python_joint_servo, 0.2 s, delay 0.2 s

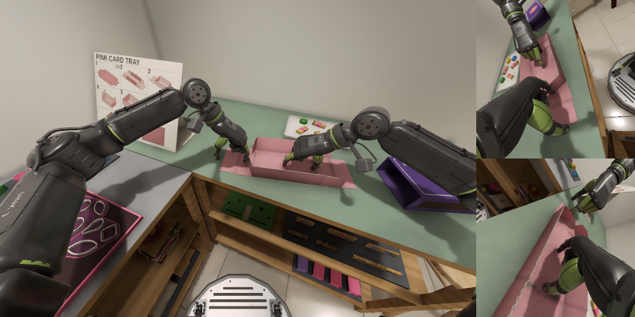R joints 70 62 -62 111 96 -67 -38, 457 -204 815, 21 -5 -98, 20 98 -1, 52, tips 13 2 124, 12 94 124, 6 44 73, -10 41 65, -21 39 59. L joints 86 26 -73 89 101 -78 -29, 467 21 843, 0 10 -99, 2 99 10, 51, tips 15 -1 124, 16 -91 125, 6 -43 74, -10 -40 66, -21 -39 60. Torso joints 234. Base. Head 0 45. Camera 99 0 1206, 71 0 -70, 0 -100 0
right.servo_j([1.228, 1.078, -1.083, 1.929, 1.676, -1.162, -0.661])
right.gripper.move(0.052)
right.move_thumb(0.013, 0.002, 0.124)
right.move_index(0.012, 0.094, 0.124)
right.move_middle(0.006, 0.044, 0.073)
right.move_ring(-0.010, 0.041, 0.065)
right.move_little(-0.021, 0.039, 0.059)
left.servo_j([1.494, 0.462, -1.281, 1.549, 1.768, -1.354, -0.514])
left.gripper.move(0.051)
left.move_thumb(0.015, -0.001, 0.124)
left.move_index(0.016, -0.091, 0.125)
left.move_middle(0.006, -0.043, 0.074)
left.move_ring(-0.010, -0.040, 0.066)
left.move_little(-0.021, -0.039, 0.060)
torso.move(0.234)
base.move(0.000, 0.000, 0.000)
head.move(0.000, 0.784)

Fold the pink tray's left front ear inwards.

right.servo_j([1.221, 1.060, -1.113, 1.918, 1.638, -1.183, -0.647])
right.gripper.move(0.053)
right.move_thumb(0.015, 0.000, 0.124)
right.move_index(0.015, 0.093, 0.125)
right.move_ring(-0.010, 0.041, 0.064)
left.servo_j([1.504, 0.345, -1.293, 1.491, 1.729, -1.333, -0.458])
left.gripper.move(0.052)
left.move_thumb(0.016, -0.002, 0.124)
left.move_index(0.015, -0.092, 0.126)
left.move_middle(0.006, -0.043, 0.075)
left.move_ring(-0.010, -0.040, 0.067)
